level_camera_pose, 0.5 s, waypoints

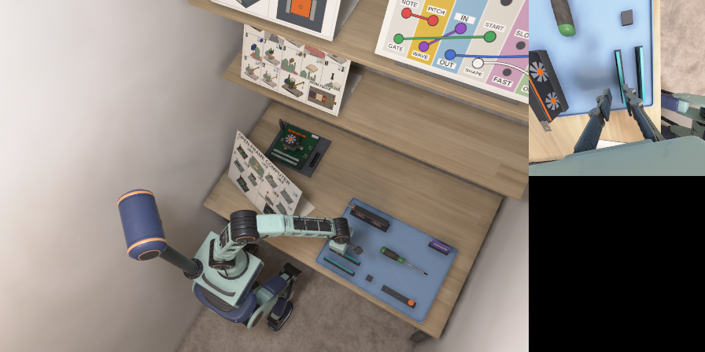R -8 1711 447, 2 100 2, -45 3 -89, 26. Base. Camera 1800, -18 89 42, 98 19 0
R498928362502600502455503411026 B500500500

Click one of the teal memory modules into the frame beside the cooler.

R499931358500600500445500417026
